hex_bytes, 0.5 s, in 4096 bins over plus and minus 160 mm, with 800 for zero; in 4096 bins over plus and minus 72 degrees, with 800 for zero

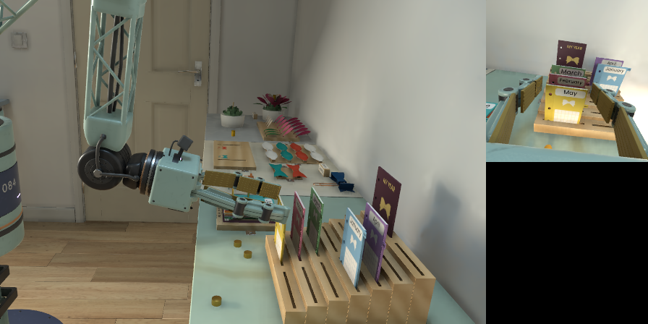R 81 324 783, 98 21 6, 6 0 -100, 107. Base. Camera 466, 2 30 95, 100 -6 0

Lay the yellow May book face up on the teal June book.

8418037F08078037FF8BF800800800
